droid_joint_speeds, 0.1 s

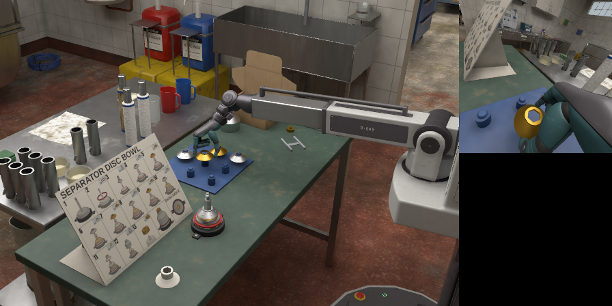R joints 7 85 255 40 -67 -37, 836 43 74, -17 34 -93, 89 46 1, 39, tips 15 5 122, 15 84 123, 7 34 79, -8 29 72, -17 31 64. Torso joints 678. Base. Camera 96 1568 1077, 33 -80 -51, -92 -39 1

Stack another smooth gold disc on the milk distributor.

[-0.30, 0.09, -0.087, -0.09, 0.06, 0.23, 0.75, 0.000, 0.000, 0.000, 0.000, 0.000, 0.000, 0.000, 0.000, 0.000, 0.000, 0.000, 0.000, 0.000, 0.000, 0.000, 0.000, 0.000, 0.000, 0.00]
